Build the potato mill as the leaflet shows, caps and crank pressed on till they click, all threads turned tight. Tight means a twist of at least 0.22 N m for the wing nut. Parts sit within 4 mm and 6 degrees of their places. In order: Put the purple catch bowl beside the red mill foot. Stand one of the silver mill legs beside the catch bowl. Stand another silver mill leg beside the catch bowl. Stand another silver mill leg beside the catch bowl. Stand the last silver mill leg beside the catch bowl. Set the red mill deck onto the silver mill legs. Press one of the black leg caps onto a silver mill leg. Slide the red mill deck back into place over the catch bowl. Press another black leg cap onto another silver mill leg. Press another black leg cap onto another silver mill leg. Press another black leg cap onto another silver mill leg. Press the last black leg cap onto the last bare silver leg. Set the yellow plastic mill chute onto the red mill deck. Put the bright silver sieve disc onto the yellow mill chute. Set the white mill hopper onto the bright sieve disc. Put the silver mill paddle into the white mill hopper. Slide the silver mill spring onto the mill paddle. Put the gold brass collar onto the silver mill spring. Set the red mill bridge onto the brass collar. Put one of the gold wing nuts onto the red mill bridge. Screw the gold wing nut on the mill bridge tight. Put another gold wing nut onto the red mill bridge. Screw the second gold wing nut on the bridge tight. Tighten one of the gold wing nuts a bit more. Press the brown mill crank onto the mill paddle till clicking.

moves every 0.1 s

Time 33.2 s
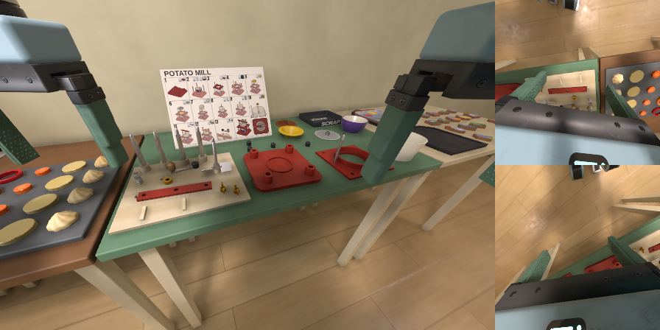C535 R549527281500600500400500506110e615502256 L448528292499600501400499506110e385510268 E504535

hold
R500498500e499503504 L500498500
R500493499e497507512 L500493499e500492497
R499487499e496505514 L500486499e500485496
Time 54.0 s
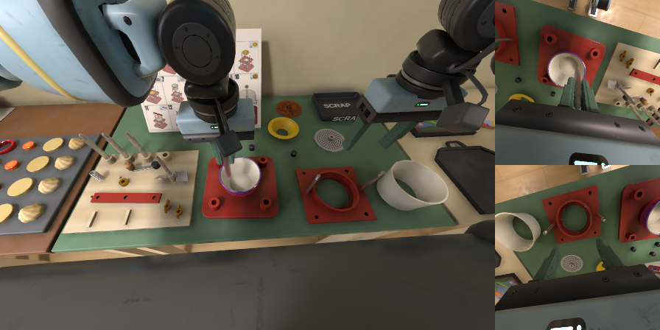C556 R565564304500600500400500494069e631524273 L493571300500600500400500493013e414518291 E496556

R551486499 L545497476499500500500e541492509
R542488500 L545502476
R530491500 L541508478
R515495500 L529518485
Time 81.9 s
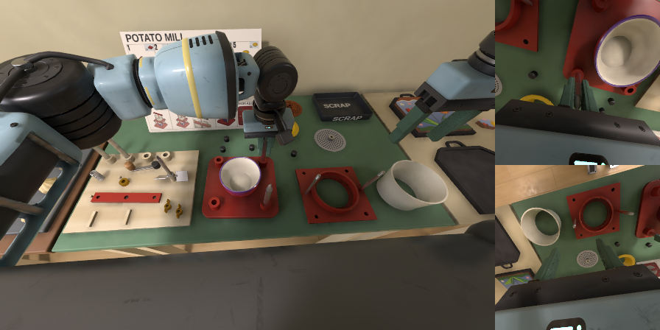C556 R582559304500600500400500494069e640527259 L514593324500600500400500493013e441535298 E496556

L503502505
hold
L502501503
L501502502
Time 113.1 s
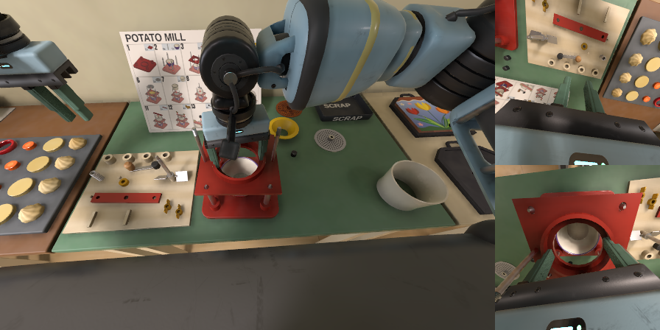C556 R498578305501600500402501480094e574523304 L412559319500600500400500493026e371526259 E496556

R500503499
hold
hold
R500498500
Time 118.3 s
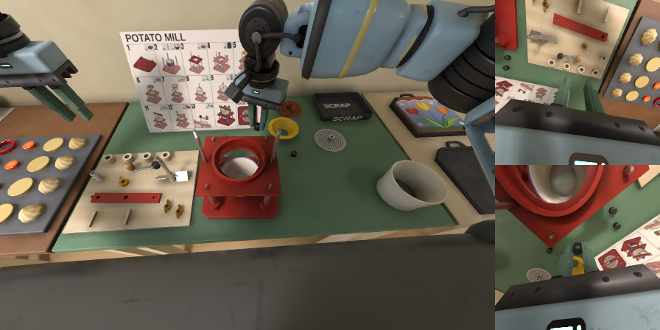C556 R510576333499600500408499539018e580524303 L412559320500600500400500493026e371526259 E496556

R512459476500479499500
R511467475500478500500
R509489480499484500500
R506512487499491500500
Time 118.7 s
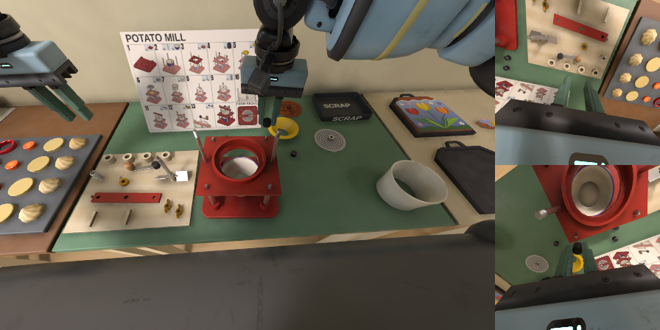C556 R514567323500600500401500513018e587518301 L412559320500600500400500493026e371526259 E496556

R503520495
R501517499
R500510500500500500500
hold
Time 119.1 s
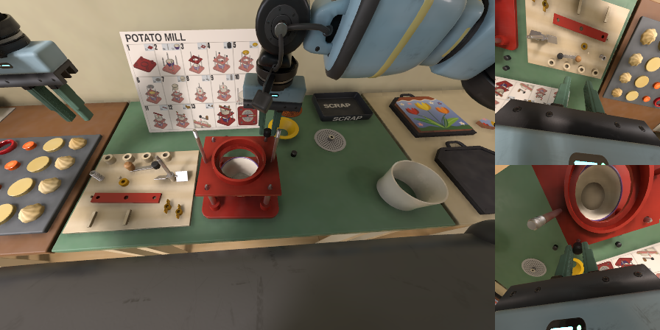C556 R515573322499600500401499511018e589522301 L412559320500600500400500493026e371526259 E496556

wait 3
R499501500
R498503499
R499504499
R499505499
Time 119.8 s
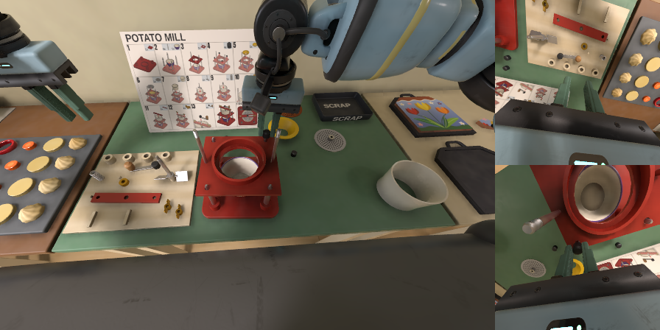C556 R514574322500600500401500511018e588522301 L412559320500600500400500493026e371526259 E496556

R500505500
R500505500
R500505500
R500505500
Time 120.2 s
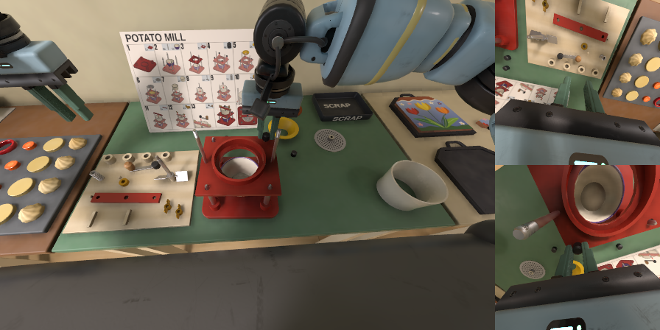C556 R514576322500600500401500511018e588523301 L412559320500600500400500493026e371526259 E496556

R500503500
R500501500
hold
hold
R500504500e499499500
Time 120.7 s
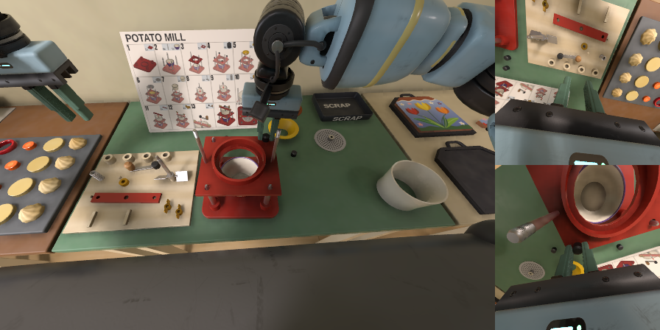C556 R514577322499600500401499511018e588524302 L412559320500600500400500493026e371526259 E496556

R500509500e500500500
R500511499
R501514500
R500515500
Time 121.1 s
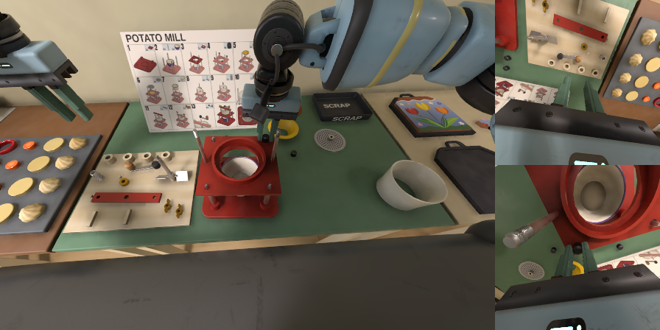C556 R514578322499600501401499511018e588523302 L412559320500600500400500493026e371526259 E496556

R501514500
R501509500
R501505500
R500504500
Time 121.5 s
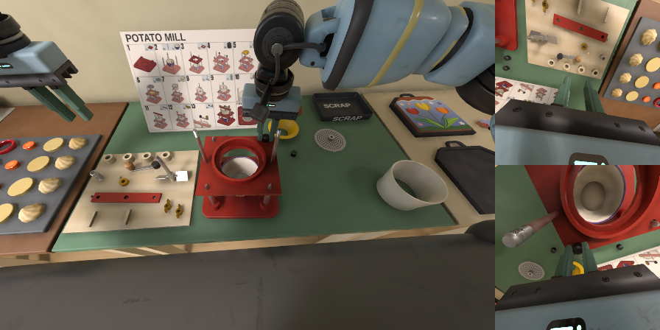C556 R514578322499600500401499511018e588523302 L412559320500600500400500493026e371526259 E496556

hold
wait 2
R501502500
R501501500499500499513
hold
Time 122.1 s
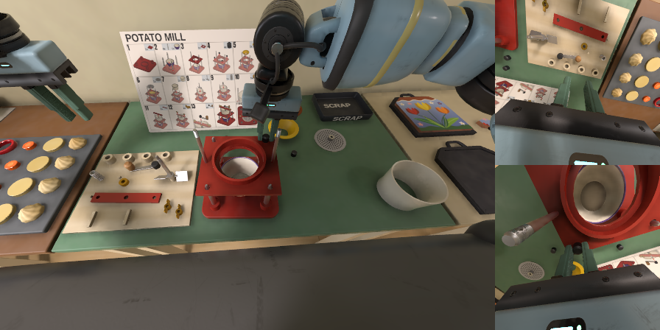C556 R514578322500600500401500511022e588523301 L412559320500600500400500493026e371526259 E496556

R500501499500500500500
hold
hold
hold
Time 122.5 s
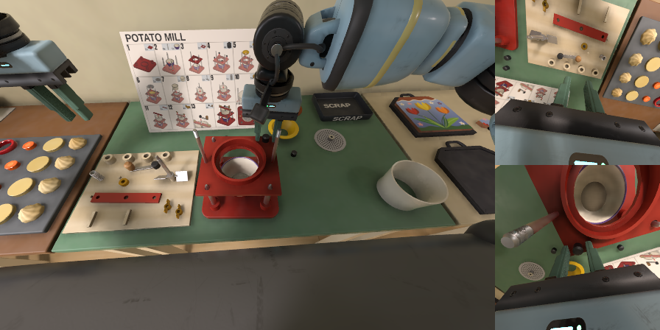C556 R514578322500600500401500511031e588523301 L412559320500600500400500493026e371526259 E496556

R500486501 L513505504500497500500
R502474502 L527510508500492500503
R514477506500497500500 L539514511500489500500e516497521
R527489512500495500503 L546518513500487500500
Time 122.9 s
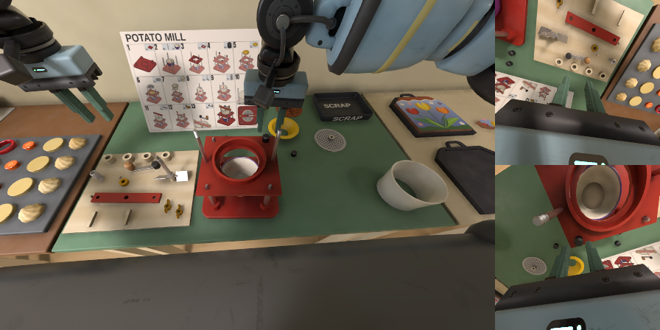C556 R517570323500600500400500509031e590520300 L423563323500600500401500483029e375526265 E496556

R535508516500494499500 L549518514500485500500
R537525517499493499500 L549518515500485500503
R536535516499493500500 L549518515500486500500
R533539515500493500500e524520492 L549519514500485500500
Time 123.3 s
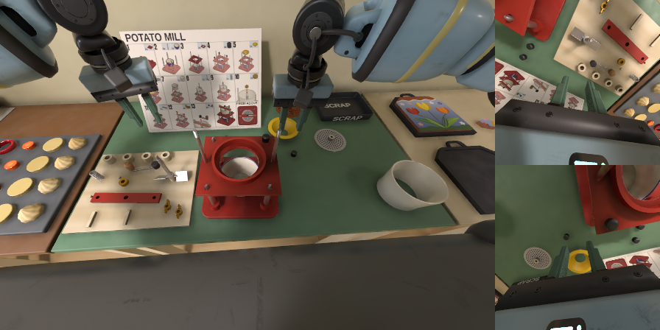C556 R532578330500600499400500499034e601526297 L444571329499600500408499462032e388527278 E496556

R527544511501495500500e517518494 L550518514500485500500
R519547508500497500503 L550519514500485499503
R510540504500498500500 L548520514500485499500e539506522
R503529501 L546522514500486500500e540505519
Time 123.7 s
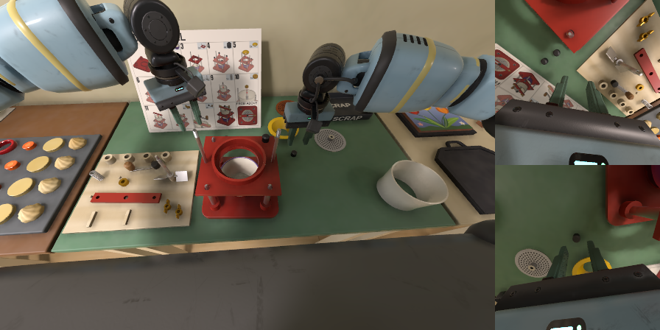C556 R541597334500600499400500494037e606535295 L466580335500600499419499442035e405529289 E496556

R500515500 L539530512501488500500
R500505500 L530538508501491500500
L516538504
L506530502
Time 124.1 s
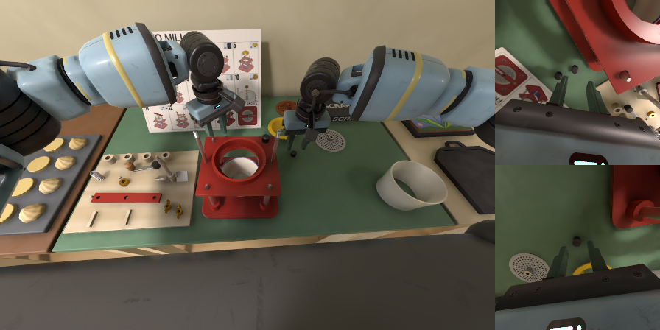C556 R541602334500600500400500493037e606537296 L479595339499600499427499431035e417537295 E496556

L501516501
L500505500
hold
hold
hold
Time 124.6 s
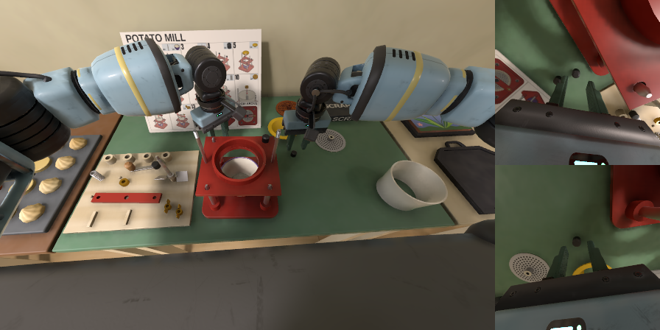C556 R541602334500600500400500493037e606537296 L480599340500600500427500431035e418539295 E496556

L500512502500503500500
L500524504500506499500
L500528504500505499500e503512501
L499531503501504500465
